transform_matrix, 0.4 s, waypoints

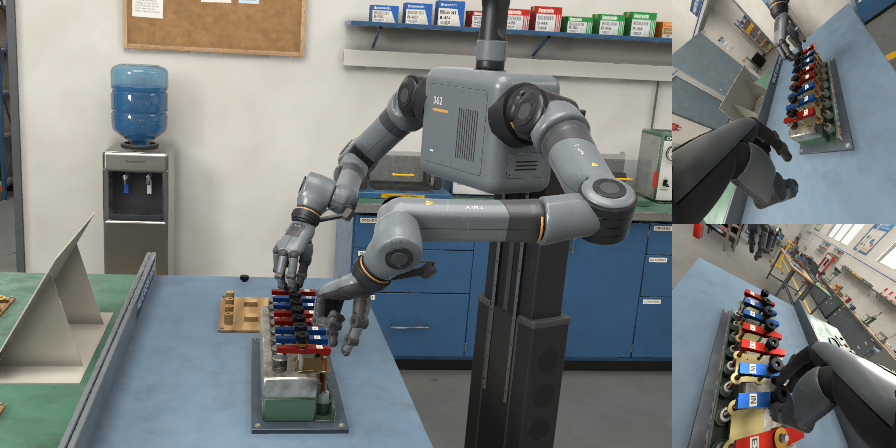R 431 -124 179, 0 -2 -100, 81 58 -1, 24, tips 17 26 123, 25 67 124, 6 67 124, -13 41 61. L 538 299 217, 17 4 -98, -25 97 0, 13, tips 16 -26 123, 25 -67 125, 6 -43 74, -13 -40 67. Base. Camera 1129 1417 719, -44 -87 -23, -89 45 5
right matrix: -0.581 0.814 0.005 0.431 0.814 0.581 -0.016 -0.124 -0.016 -0.005 -1.000 0.179; gripper: 0.024; thumb: 0.017 0.026 0.123; index: 0.025 0.067 0.124; middle: 0.006 0.067 0.124; ring: -0.013 0.041 0.061
left matrix: -0.953 -0.251 0.171 0.538 -0.248 0.968 0.042 0.299 -0.176 -0.002 -0.984 0.217; gripper: 0.013; thumb: 0.016 -0.026 0.123; index: 0.025 -0.067 0.125; middle: 0.006 -0.043 0.074; ring: -0.013 -0.040 0.067
base: 0.000 0.000 0.000

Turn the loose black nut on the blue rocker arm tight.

right matrix: -0.983 0.183 0.000 0.432 0.183 0.983 -0.004 -0.125 -0.001 -0.004 -1.000 0.180; gripper: 0.025; index: 0.025 0.068 0.124; middle: 0.006 0.068 0.124; ring: -0.013 0.040 0.066
left matrix: -0.953 -0.251 0.170 0.539 -0.248 0.968 0.043 0.300 -0.175 -0.002 -0.984 0.217; ring: -0.013 -0.040 0.066
